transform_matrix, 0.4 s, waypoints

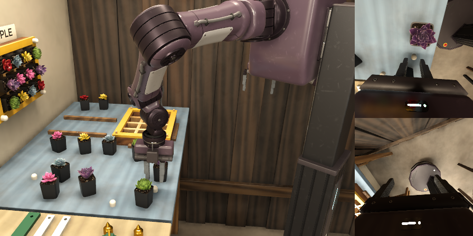R 276 -303 973, 0 -1 -100, -93 -36 0, 110. L 268 371 851, 0 0 -100, -82 -57 0, 32. Base. Camera -311 974 1411, 58 -71 -40, -77 -64 2
right matrix: 0.363 -0.932 0.002 0.276 -0.932 -0.363 -0.005 -0.303 0.005 0.000 -1.000 0.973; gripper: 0.110
left matrix: 0.571 -0.821 -0.001 0.268 -0.821 -0.571 -0.001 0.371 0.000 0.002 -1.000 0.851; gripper: 0.032
base: 0.000 0.000 0.000

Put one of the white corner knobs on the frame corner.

right matrix: 0.363 -0.932 0.002 0.277 -0.932 -0.363 -0.004 -0.303 0.004 0.000 -1.000 0.973
left matrix: 0.571 -0.821 -0.001 0.268 -0.821 -0.571 -0.001 0.369 0.000 0.001 -1.000 0.816
